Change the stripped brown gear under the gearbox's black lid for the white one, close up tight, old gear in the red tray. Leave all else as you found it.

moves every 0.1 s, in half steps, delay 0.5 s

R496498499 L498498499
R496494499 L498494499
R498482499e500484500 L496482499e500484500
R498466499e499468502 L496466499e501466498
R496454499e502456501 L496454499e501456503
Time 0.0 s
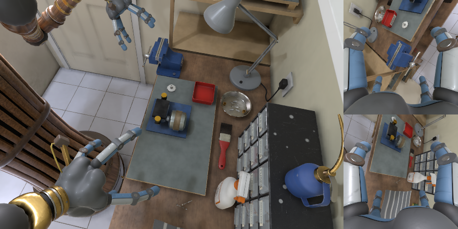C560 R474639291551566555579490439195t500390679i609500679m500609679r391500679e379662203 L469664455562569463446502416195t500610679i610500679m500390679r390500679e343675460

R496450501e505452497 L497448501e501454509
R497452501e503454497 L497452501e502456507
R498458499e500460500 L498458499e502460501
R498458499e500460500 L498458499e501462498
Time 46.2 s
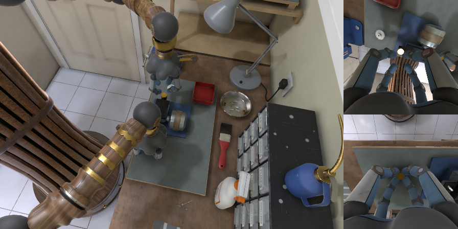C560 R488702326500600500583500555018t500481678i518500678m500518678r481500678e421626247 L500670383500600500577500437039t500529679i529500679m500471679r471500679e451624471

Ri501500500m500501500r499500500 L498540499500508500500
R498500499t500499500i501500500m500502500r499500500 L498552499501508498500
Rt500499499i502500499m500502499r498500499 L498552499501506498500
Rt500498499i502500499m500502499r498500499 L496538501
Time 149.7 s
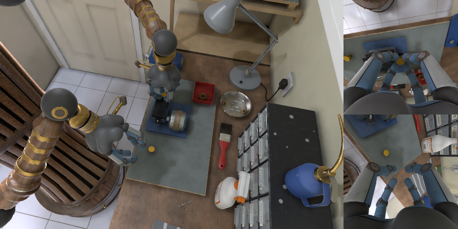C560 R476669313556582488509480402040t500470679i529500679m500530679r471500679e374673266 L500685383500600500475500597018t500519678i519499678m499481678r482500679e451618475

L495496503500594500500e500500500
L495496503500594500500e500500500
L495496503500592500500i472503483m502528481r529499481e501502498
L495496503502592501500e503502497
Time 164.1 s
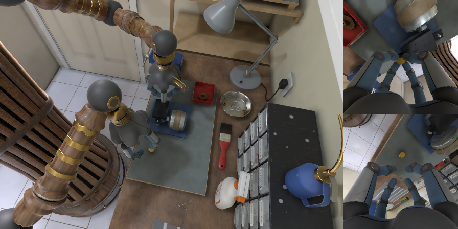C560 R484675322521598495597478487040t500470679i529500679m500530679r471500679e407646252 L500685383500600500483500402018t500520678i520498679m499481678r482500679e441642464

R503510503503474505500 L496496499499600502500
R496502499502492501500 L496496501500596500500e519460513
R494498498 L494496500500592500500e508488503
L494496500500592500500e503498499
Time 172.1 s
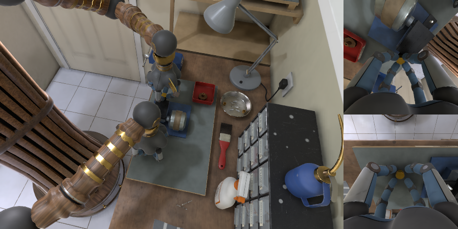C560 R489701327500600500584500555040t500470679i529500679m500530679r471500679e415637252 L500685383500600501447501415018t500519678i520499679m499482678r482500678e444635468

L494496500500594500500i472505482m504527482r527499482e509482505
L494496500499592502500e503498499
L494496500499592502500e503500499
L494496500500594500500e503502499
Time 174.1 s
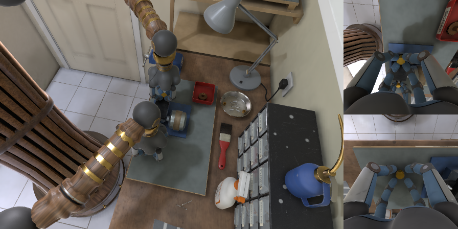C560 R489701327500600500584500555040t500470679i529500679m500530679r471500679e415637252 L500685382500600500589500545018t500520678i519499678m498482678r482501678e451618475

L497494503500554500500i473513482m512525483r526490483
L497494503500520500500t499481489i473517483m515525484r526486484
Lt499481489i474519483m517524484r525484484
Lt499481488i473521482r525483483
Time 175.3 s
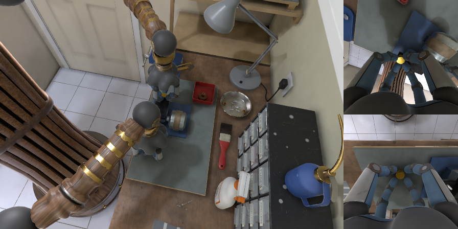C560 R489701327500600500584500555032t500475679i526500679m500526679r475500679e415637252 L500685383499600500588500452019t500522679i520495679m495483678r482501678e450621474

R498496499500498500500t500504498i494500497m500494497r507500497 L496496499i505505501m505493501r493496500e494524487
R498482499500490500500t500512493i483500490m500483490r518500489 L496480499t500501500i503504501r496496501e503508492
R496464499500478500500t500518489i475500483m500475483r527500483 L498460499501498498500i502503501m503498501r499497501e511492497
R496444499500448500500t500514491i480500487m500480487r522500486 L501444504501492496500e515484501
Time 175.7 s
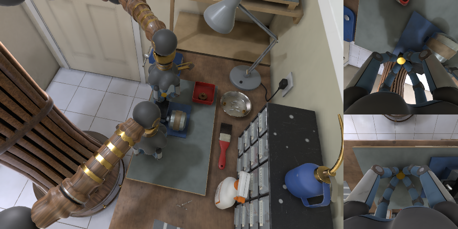C560 R489701327500600500584500555022t500479679i521500680m500521680r479500680e415637252 L500685383500600500588500452025t500524679i522493678m494480677r478505678e447626472

R496432501500420500500t500514492i479500487m500479487r522500487 L503438511502480494500e511486504
R498424499500406500500t500516490i477500485m500476485r525500484 L511446529501452485500e487502506
R497424501500400500500t500518489i474500483m500474483r527500482 L520460547501426479500e464520507
R499432510499398502500t500519488i473500482m500473482r528500481 L525470557496414473500e450532504
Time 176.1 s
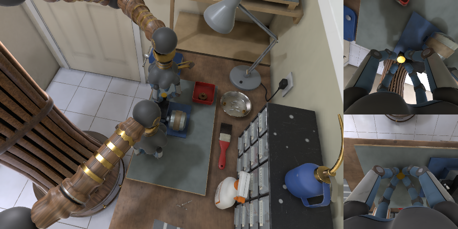C560 R489697327500600500579500562018t500481679i519500679m500519679r481500679e416635251 L500681383500600500588500453035t500528678i527499679m499473678r472501678e447628471

R501446517499398502500t500519489 L527476558493412470500e446534505
R502466526500400500500r528499482 L527480558489414469500e444530502
R504480531500402500500 L526480555486416468500e441540493
R506488538500404500500 L526480555481418468500e439556480
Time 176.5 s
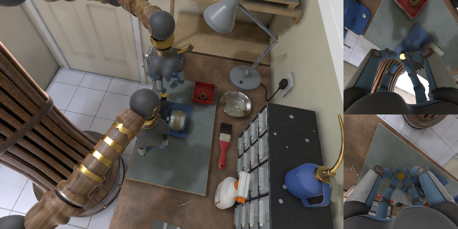C560 R489682327501600500520500598018t500481678i519500678m500519678r481500679e422622246 L504669390510599502599490486036t500528678i528500679m499472679r472501679e443629473

R506494540500404500500 L526480555477420467500e439562469
R505496542500404500500 L524480554475424466500e442544478
R505496542500404500500 L523482550473428468500e448530487
R505496542503404499500 L518486540475444473500e458530480
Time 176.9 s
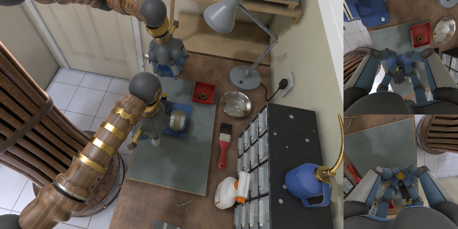C560 R490674332500600500445500584018t500481678i519500678m500519678r481500678e429610248 L511664403530595507581471551036t500528678i528500679m500472679r472500679e430637473

R506496540503406499500 L510490527483462482500e471532473
R506498538500408500500 L506492515491478489500
R506496540500410500500
R504504533503426499500 L498498499501498498500
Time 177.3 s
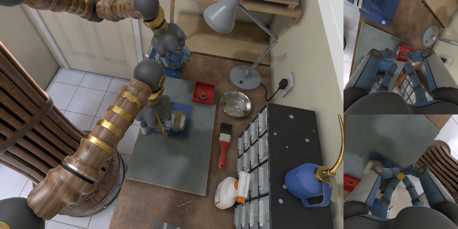C560 R492673342499600499403500524018t500481678i519500678m500519678r481500678e434603255 L518660415547588512529472592036t500528678i528500679m500472679r472500679e416647468

R500520519503456499500
R496522507501480498500
R496510499
Rm499473483
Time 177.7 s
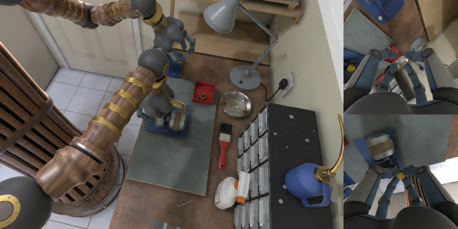C560 R493673351499600499411499454018t500481678i519500678m500519678r481500678e437599263 L520659419552584514509479597036t500528678i528500679m500472679r472500679e412652464

L496498501
R498496499500500500500
hold
hold
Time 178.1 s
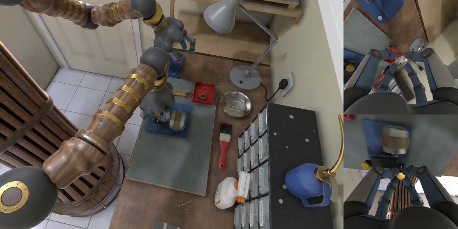C560 R494677354500600500423500436018t500481678i519500678m500519678r481500678e437600266 L520659419553584514508478597036t500528678i528500679m500472679r472500679e412652464

R498510499500488500500e502498507 Lt500506500i506500500m500494500r494500500
R498522499500480500500e501502509 L496498499500502500500t500512500i512500500m500488500r488500500
R498520499500484500500e499506508 Lt500516500i517500500m500483500r484500500
R496516499 Lt500517500i518500500m500482500r482500500
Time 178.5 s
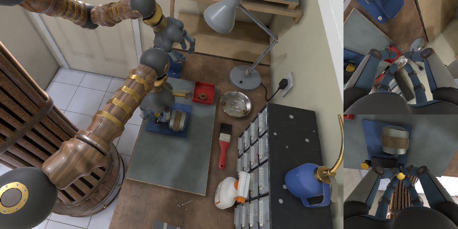C560 R494677354500600500423500436018t500481678i519500678m500519678r481500678e438600266 L520659419553584514508478597036t500528678i528500679m500472679r472500679e411652464

R496514499501498498500 Lt500518500i519500500m500481500r481500500
R496512499 Lt500518500i519500500m500481500r481500500
R496512499 Lt500518500i519500500m500481500r481500500
R498510499 Lt500514500i515500500m500485500r484500500
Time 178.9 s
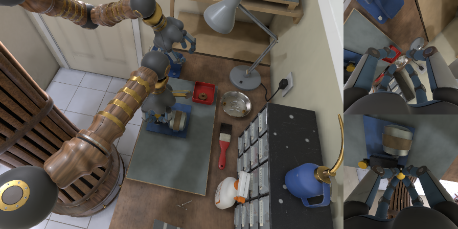C560 R494680354500600500430500428018t500481678i519500678m500519678r481500678e438600266 L520659419553584514509478597057t500539678i537500679m500462679r462500678e411652464

R498506499 L498498499
hold
hold
hold
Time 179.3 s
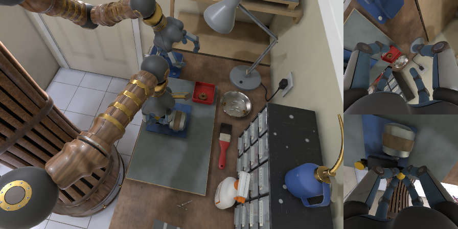C560 R494684353500600500431500428018t500481678i519500678m500519678r481500678e437602266 L520659419553584514509478597102t500561679i560500679m500440679r440500679e411652464

R498498499500508500500
R498500499500518500500
R498500499500534500500
R497498501500550500500
R497500501501570498500
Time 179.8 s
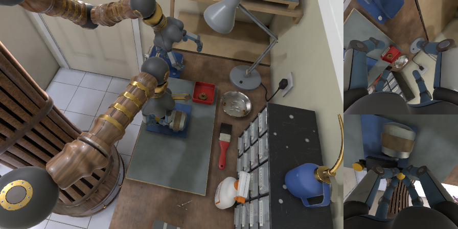C560 R494685353500600500431500428018t500481678i519500678m500519678r481500679e437603267 L520659419553584514509479597119t500569679i569500679m500431679r430500679e411652464

R498500499501586498500
R496498499500592500500
R498498499500592500500
R497500501500592500500
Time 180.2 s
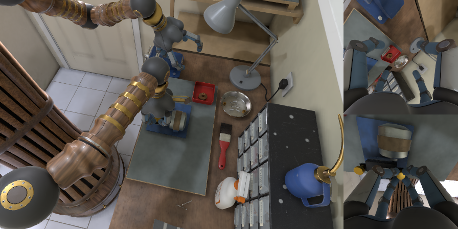C560 R494685353499600500418500443018t500481678i519500678m500519678r481500679e436605267 L520659419553584514509478597119t500569679i569500679m500431679r430500679e411652464

R497498501498594499500
R497498501498594499500e494518511
R497500501501594498500
R496498499501596498500
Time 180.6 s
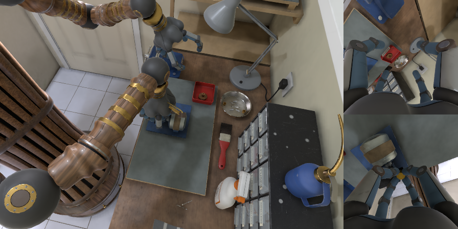C560 R494685353500600500400500505018t500481678i519500678m500519678r481500678e435610267 L520659419553584514509479597119t500569679i569500679m500431679r430500679e411652464

R496498499500598500500t500519488m498474483r528498482e493520515
R497500501500598500500
R497498501500596500500
R497498501500596500500e492522516
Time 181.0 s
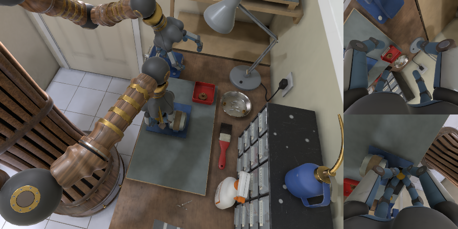C560 R494685353500600500429500570018t500481678i519500678m500519678r481500678e433616269 L520659419553584514509479597119t500569679i569500679m500431679r430500679e412652464

R498498499500598500500
R498498499500598500500
R497498501500598500500e490522518
R496498501501596498500
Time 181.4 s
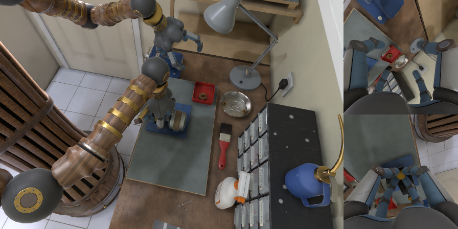C560 R494685354500600500496500600018t500481678i519500678m500519678r481500678e430621271 L520659419553584514509478597119t500569679i569500679m500431679r430500679e411652464

R496498501499596497500
R497498501500598500500e490520522
R498498499500598500500
R498498499500596500500
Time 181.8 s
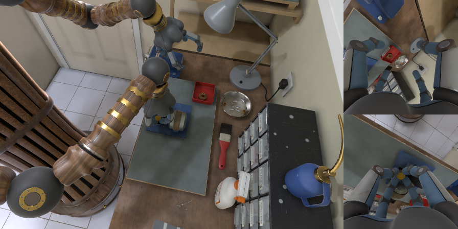C560 R494685353500600500566500575018t500481678i519499678m500519678r481499678e428627274 L520659419553584514509479597119t500569679i569500679m500431679r430500679e412652464

R497498501500598500500
R496498501501600498500e488520523
R496498501501602498500
R497498501500602500500
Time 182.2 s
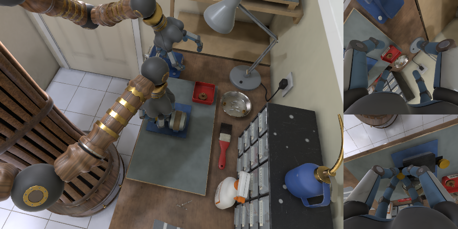C560 R494685353500600500600500509018t500481678i519500678m500519678r481499678e425633277 L520659419553584514509478597119t500569679i569500679m500431679r430500679e412652464

R497498501500602500500e489516528
R497498501499600497500
R497498501499570497500
R497498501500528500500
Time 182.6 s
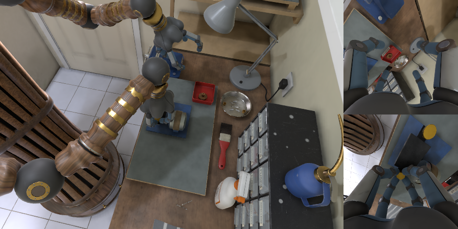C560 R494685353500600500578500437018t500481678i519500678m500519678r481499679e421638282 L520659419553584514509478597119t500569679i569500679m500431679r430500679e412652464

hold
hold
Rt500513493i482500490m499483490r519499489
R498498499501496498500t500503499i496500498m500496498r505500498
